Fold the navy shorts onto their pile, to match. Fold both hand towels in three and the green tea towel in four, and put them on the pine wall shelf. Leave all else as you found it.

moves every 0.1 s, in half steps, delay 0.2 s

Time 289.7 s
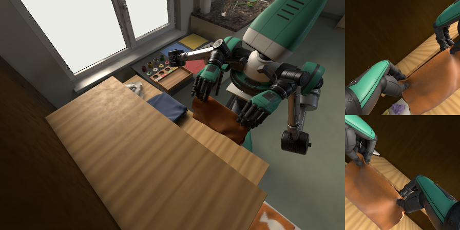C555 R526622354474585453459447426002t516534624i521551626m504550627r488547622l472587610e497641447 L557622325456584469569554549001t518464624i522447626m504449626r487453622l473451610e626667323

R503426499495500502500 L503424499e514420475
R503436499496500500500e508462484 L504436500499500504500e528424476
R503450499 L504450501499500504500e523444485
R502464501497500503500 L502464501499500504500e514464492
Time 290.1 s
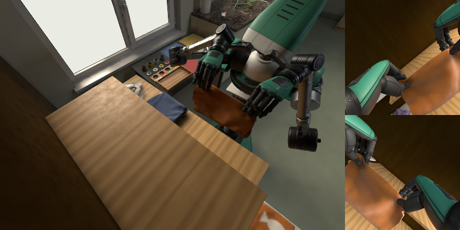C555 R526607353473583451460444428002t516534624i521552626m504550627r488547622l472587610e499634442 L557607325455583468568556548001t518464624i522447626m504449626r487453622l473451610e627652320

R499482502
hold
L500498500
hold
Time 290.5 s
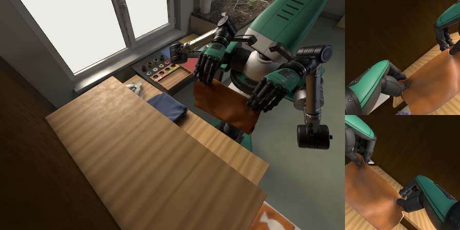C555 R526602354472582450461442428002t516534624i521552626m504550627r488547622l472587610e500631441 L557602325453582467567557548001t518464624i522447626m504449626r487453622l473451610e629647319

R502500501
B500501500
B505509500
B512522500
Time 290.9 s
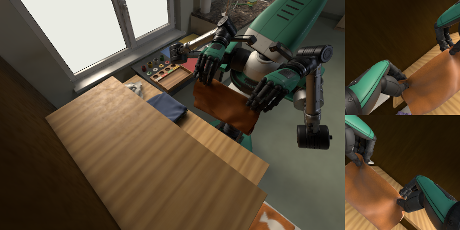C555 R526602353472582449461442428002t516534624i521552626m504550627r488547622l472587610e500631441 L558602325453582467567557548001t518464624i522447626m504449626r487453622l473451610e629647319

B520535499
B525543499
B527545499
B523540499
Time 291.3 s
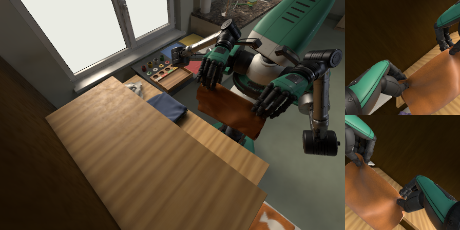C555 R531602341472582449461442428002t516534624i521552626m504550627r488547622l472587610e505631428 L562602312453582467567557547001t518464624i522447626m504449626r487453622l473451610e633647305

B516528499
B507513499
hold
hold
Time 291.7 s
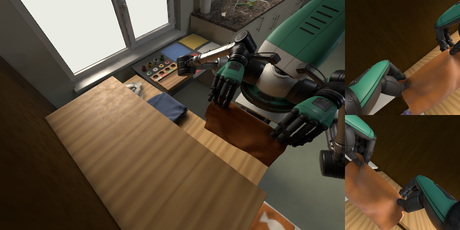C555 R536603326472582450461443428002t516534624i521552626m504550627r488547622l472587610e509631415 L567603297453582468567557548001t518464624i522447626m504449626r487453622l473451610e638647292

hold
hold
hold
hold
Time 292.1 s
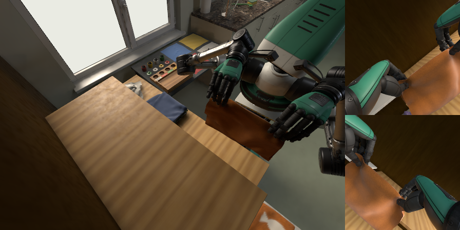C555 R536602328472582450460442429002t516534624i521552626m504550627r488547622l472587610e509631415 L567602299453582467567557547001t518464624i522447626m504449626r487453622l473451610e638647292

hold
hold
hold
hold
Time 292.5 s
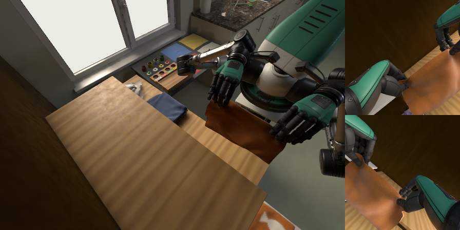C555 R536602328472582450460442429002t516534624i521552626m504550627r488547622l472587610e509631415 L567602299453582467567557547001t518464624i522447626m504449626r487453622l473451610e638647292

hold
hold
hold
hold
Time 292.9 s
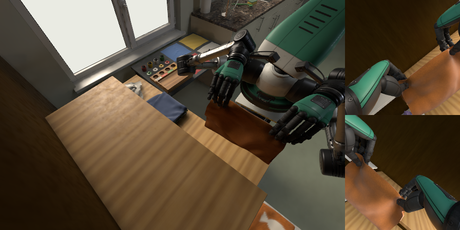C555 R536602328472582450461442428002t516534624i521552626m504550627r488547622l472587610e509631415 L567602299453582467567557547001t518464624i522447626m504449626r487453622l473451610e638647292

hold
hold
R494498493 L494500493
R487496484 L487502484
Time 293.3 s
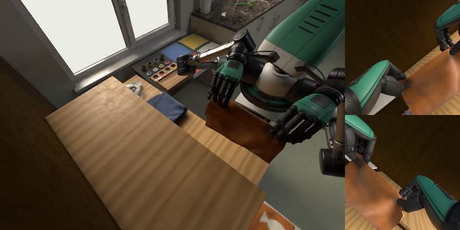C555 R536602328472582450461442428002t516534624i521552626m504550627r488547622l472587610e509631415 L567602299453582467567557547001t518464624i522447626m504449626r487453622l473451610e638647292

R476494472 L476504474
R469494463 L467506464
R461494456 L459506457
R456494452 L452508450
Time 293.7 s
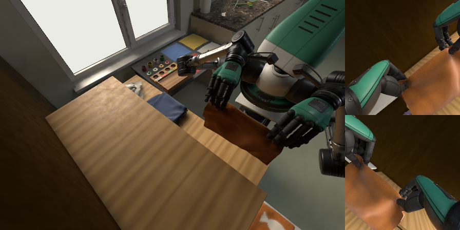C555 R532601323472582450461443428002t516534624i521552626m504550627r488547622l472587610e510631413 L562603294453582467567557547001t518464624i522447626m504449626r487453622l473451610e638648293

R453492448 L451508448
R452494446 L453508448
R454496446498498499500 L454508451
R454496446e507498481 L452508450
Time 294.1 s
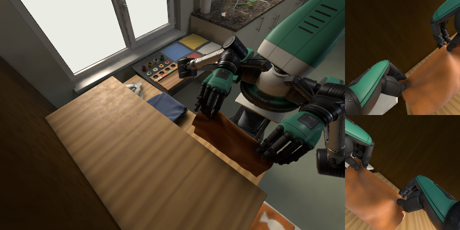C555 R522600312472582450460443428002t516534624i521552626m504550627r488547622l472587610e511632409 L553605284454582468567557547001t518464624i522447626m504449626r487453622l473451610e636649293

R455496449e509492482 L452508450
R453496448500500500500e512494474 L454506451
R455498449e514496469 L456506452
R454502446e514498467 L454510451500500500500
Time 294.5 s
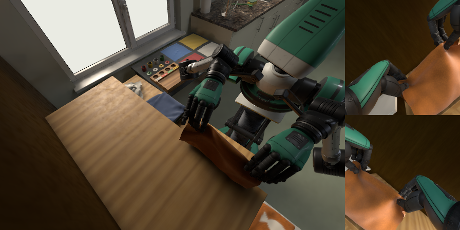C555 R511600300473583451461444427002t516534624i521552626m504550627r488547622l472587610e513630404 L542607272454582468567557547001t518464624i522447626m504449626r487453622l473451610e633648295

R454498446498500499500e517490472 L454504451
R454502446 L454508453500500500500
R455500449500500500500 L455502453
R453506448 L455510453500500500500
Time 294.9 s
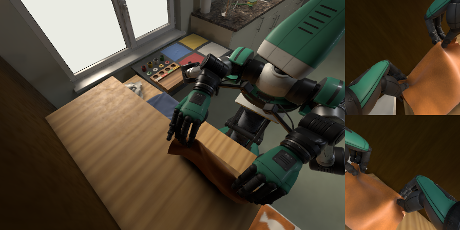C555 R502600289473583451460444427002t516534624i521552626m504550627r488547622l472587610e517629398 L532608262454583468568556548001t518464624i522447626m504449626r487453622l473451610e629644297

R452504446 L456506452500498500500
R455506445498500499500 L455508453
R459504450 L460506459500500500500
R464502459500500500500 L467502464
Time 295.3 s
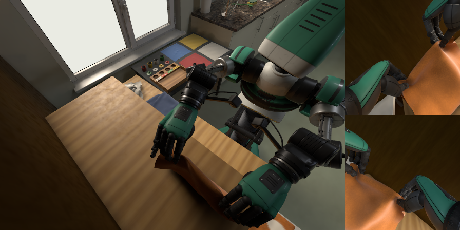C555 R492602278474584452460445426002t516534624i521552626m504550627r488547622l472587610e523626389 L523611252455584468568555548001t518464624i522447626m504449626r487453622l473451610e623639301

R473500469 L476500474500500500500
R482500478 L483500483
L490498492
R497498497498502499500
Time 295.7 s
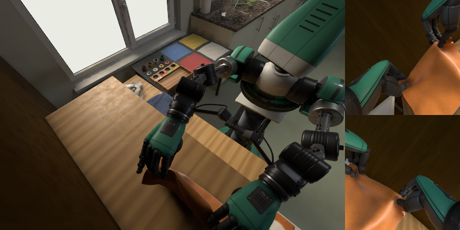C555 R487603273474584453460446426002t516534624i521552626m504550627r488547622l472587610e531621382 L519611247456584469569554548001t518464624i522447626m504449626r487453622l473451610e619632305

hold
hold
hold
hold
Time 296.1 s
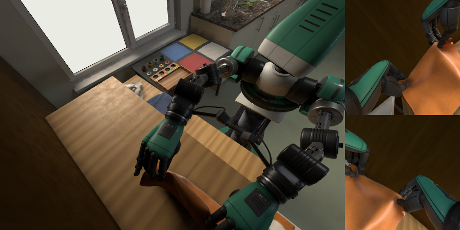C555 R487603272474584452459446427002t516534624i521552626m504550627r488547622l472587610e532620382 L518611247455584469569554548001t518464624i522447626m504449626r487453622l473451610e618632305

hold
hold
R501504503 L501504503
R502510505499500502500 L503510503499500502500
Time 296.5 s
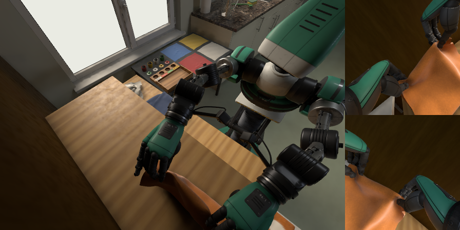C555 R487603272474584452460445427002t516534624i521552626m504550627r488547622l472587610e532621382 L518611247455584469568555548001t518464624i522447626m504449626r487453622l473451610e618632305

R504520508 L503518503
R505526510497500501500 L505524504497500501500
R508532512497500501500 L507528509497500503500
R511532515497500501500 L509528510
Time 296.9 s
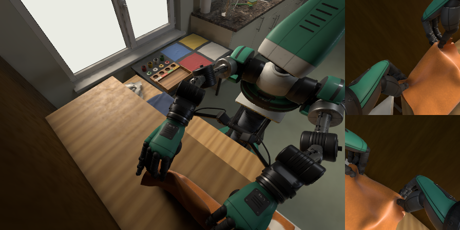C555 R488606273473583451460444427002t516534624i521552626m504550627r488547622l472587610e527626385 L519615247455583468568556548001t518464624i522447626m504449626r487453622l473451610e620637303

R515532516495500502500 L511526511499500504500
R516530519e467532532 L512524513499500504500
R518528522497500501500 L516522515498500506500
R519526524497500501500 L515520516e525536486
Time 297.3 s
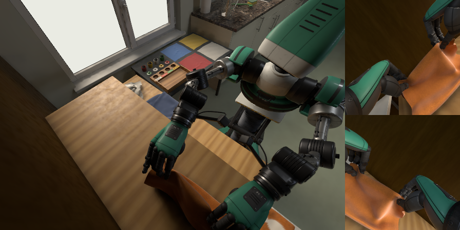C555 R490613276471581449461441429002t516534624i521552626m504550627r488547622l472587610e520634391 L521620250452581466566558547001t518464624i522447626m504449626r487453622l473451610e623646300

R521524523495498502500 L518514515497500503500
R522526525 L519516518497500503500
R522524525497500501500 L518518520499500504500
R522524525497500501500 L519516518499500504500
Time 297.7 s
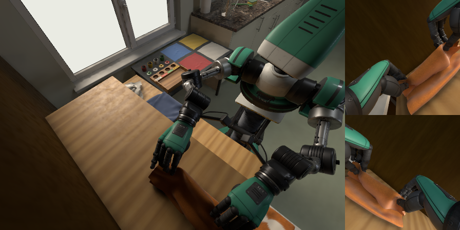C555 R495619282470579446462439430002t516534624i521552626m504550627r488547622l472587610e515640397 L525624253450579464564562546001t518464624i522447626m504449627r487453622l473451610e628653298

R522526525495500502500 L517518517497500503500
R521526525495500502500 L517518517497500503500
R521524525497500503500 L516516519499500504500
R521524523497500503500 L519514518499500504500
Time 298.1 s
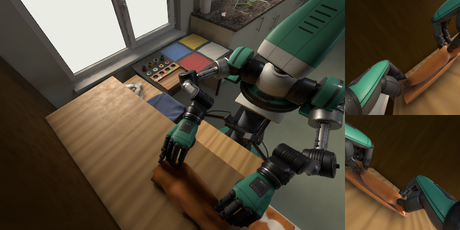C555 R498624286469577444463436432002t516534624i521552626m504550627r488547622l472587610e512645403 L528628256448577463563564545001t518464624i522447626m504449627r487453622l473451610e632660297

R523524524 L519516518496500505500
R522524525496500500500 L519516518
R522524525495500502500 L517516517497500503500
R521524525495500502500 L517514517499500504500
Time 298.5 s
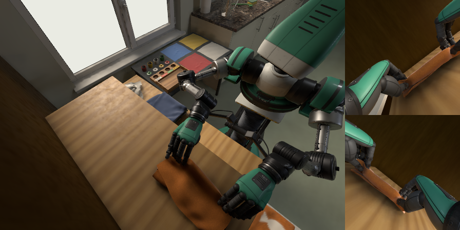C555 R503629291468575442464433435002t516534624i521552626m504550627r488547622l472587610e510650409 L532631260446575461561567543001t518464624i522447627m504449627r487453622l473451610e636666296

R519520522497500503500 L517514517499500504500
R518516520497500501500 L516510515497500503500
R514512514497500501500 L511508511
R509510510e497502514 L508508507499500502500
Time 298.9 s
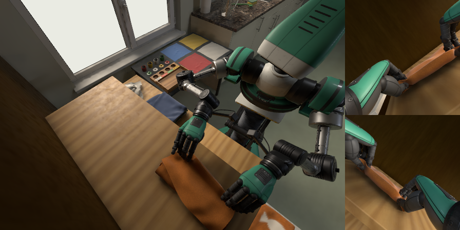C555 R507633295467573440465431436002t516534624i521552626m504550627r488547622l472587610e509654413 L534633263444573460559569542001t518464624i522447627m504449627r487453622l473451610e640670296

R504506506
hold
hold
hold
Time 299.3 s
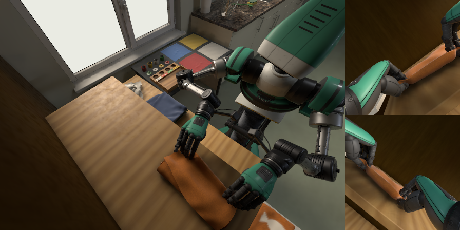C555 R508634296466572439466431437002t516534624i521552626m504551627r488548622l472587610e509654415 L535634264443572460558570542001t518464624i522447627m504449627r487453622l473451610e641672297

Rt505539479i497476488m501487492r499502500 L500500500t503460478i496526487m501512492r500497500l499498500
R500500500t502519492i499496498m500503497r498513501l500499500 L500498500t500482492i498507496m500497497r499486501l497488501
R500498500t500491500i500517500m500519499r498526502l501492500 L500496500t498510500i499484500m500477501r499475501l498475501
R498496499t499481501i499522500m501528501r499526501l501494500 L500494500t497521500i499479499m500476499r500474501l500474500
R498492499t499477501i499522499m501523499r499519500 L498492499t498525500i499479498m500479498r501485499l502482499
R500492500t499481500i500515498m501512498r501508498l501499499 L500492500t499517500i500485498m500490498r501491499l502491499
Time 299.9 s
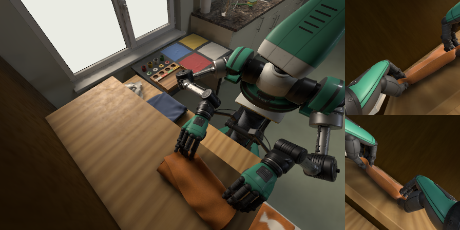C555 R508634296466572439465431437021t516531624i521565627m503567626r486569624l472581611e509654415 L535634264444572460559569542022t516470624i521435626m504431627r486431623l471429611e641671296

R502494501t499483500i500505499r502504498 L499492502t500506500i500495499m500497499l501496499
R500496500t499485500m500499500l500500499 L499492502500502500500m500500501
R501496498t500486500r501501500 L498492499i500501501
R501496498t500488500 L498490499t500499501
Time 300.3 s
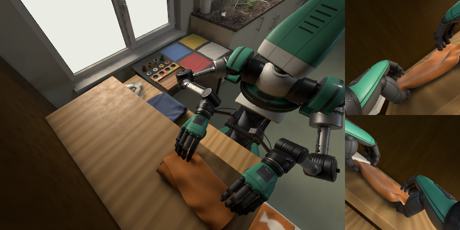C555 R508632296466572439466430437046t515518624i521578625m504579625r487578621l473580609e509653415 L535632265443572460559569542049t515485624i521422625m504422625r487422622l472420609e641670296

R500496500 L498492499
R500496500 L499492502
Rt500493501 Lt500499500
Rt499495501 L500496500
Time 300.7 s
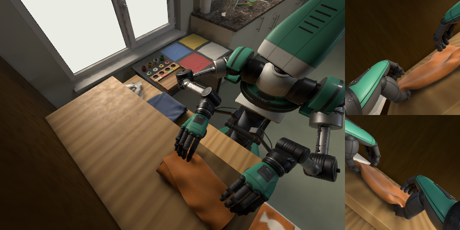C555 R508631296466572439465431437051t515512624i521578625m504578625r488578622l472581609e509653414 L535631264443572460559569541048t515485625i521422626m504422626r487422622l472420609e640669296

R500500500t499497501
L500498500
Rt499498500
Rt499499500
Rt499500500
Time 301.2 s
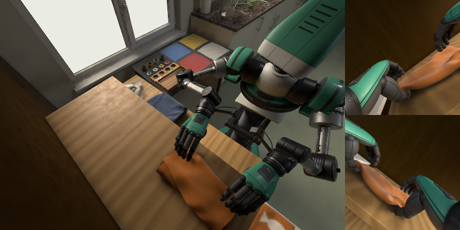C555 R508630296466572439465431437051t515512625i521578625m504578625r488578622l472581609e509653414 L535630264443572460559569541047t515484625i521422626m504422626r487422622l472420609e640669296

Rt499501500
Rt499501500
R500500500t500502500 L498500499
Rt500502500
Rt500502500
Rt500502500
hold
R504498506 L505498504
R508498514 L513498511
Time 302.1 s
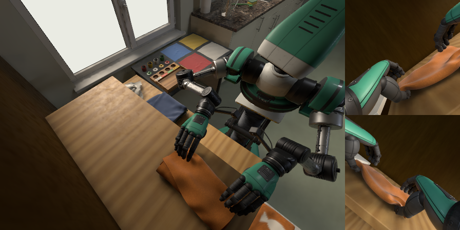C555 R508631296466572439465431437048t515515625i521578625m504578625r488578622l472581609e509653414 L535630264443572460559569541047t515484625i521422626m504422626r487422622l472420609e640669296

R514498526 L525498518
R518494537 L535496526
R521490540501498498500 L541490528501500498500
R518484539503496499500 L541484526501502496500
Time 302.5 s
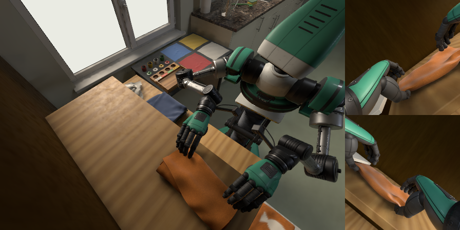C555 R510630300466572439465431437048t515515625i521578625m504578625r488578622l472581609e508653417 L539630267443572460559570541047t515484625i521422626m504422626r487422622l472420609e642671296

R511474532508494496500 L540476519505506491500
R503462527518490492500 L536464513508510484500
R499450521523486489500e498452493 L531448507512514479500
R497440518523484489500e500446487 L526442503513514477500e484426485
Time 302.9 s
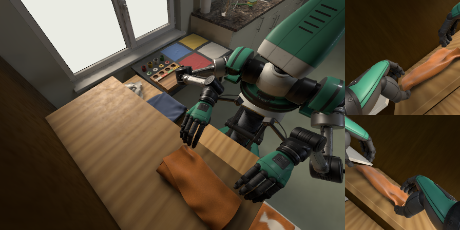C555 R512626307471576442466435432048t515515625i521578625m504577625r488578622l472581609e507650420 L547625272446576464564565541047t515484625i521422626m504422626r487422622l472420609e645668294

R495442513523486489500 L521442501513514477500e480422490
R492446510525486490500 L515444495513514477500
R488454508525488490500 L511454489514514475500
R483458504524488492500 L509458486511514476500
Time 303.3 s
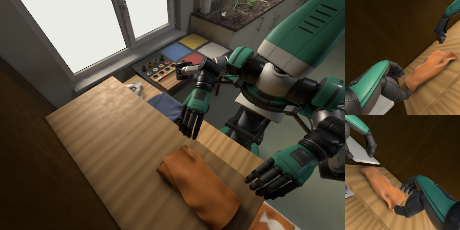C555 R512613311484588456470453417048t515515625i521578625m504577625r488578622l472581609e508639416 L552613272458588479579547539047t515484625i521422626m504422626r487422622l472420609e641653292

R482462504524490492500 L507462486509514476500
R480462501526490493500 L506464485509514476500
R481466499524490494500 L504466484508512478500
R480472497521490495500 L502470484508510479500
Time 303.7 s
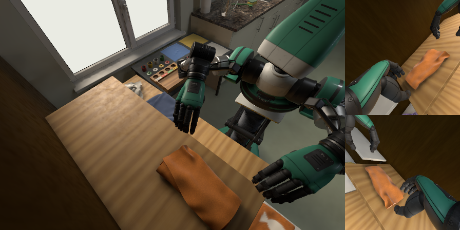C555 R509607312491595469474468409048t515515625i521578625m504577625r488578622l472581609e512630409 L554607269471595488588532535047t515484625i521422626m504422626r487422622l472420609e636638294

R482480497517492496500 L499478485506508483500
R486484497512496496500 L498486489505508487500
R492490499507498498500 L500492494
hold
